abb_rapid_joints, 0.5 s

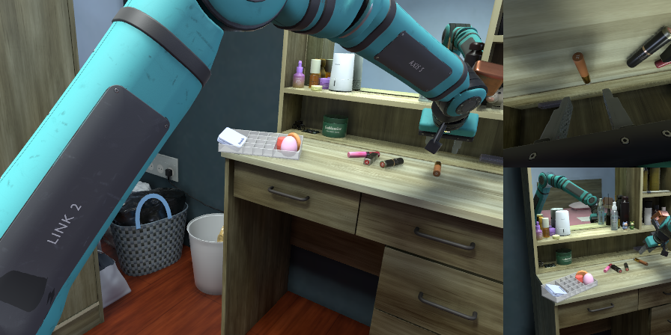R joints -25 32 77 39 33 -54, 969 499 76, 45 58 -68, -79 61 0, 46. Camera 339 -283 296, 19 93 -32, 98 -18 5
MoveAbsJ [-24.6,31.8,77.4,39.0,32.8,-53.7], vmax, fine, tool0;
g_MoveTo 46.2;

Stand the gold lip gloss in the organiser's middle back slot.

MoveAbsJ [-25.4,36.1,75.8,41.2,30.3,-55.8], vmax, fine, tool0;
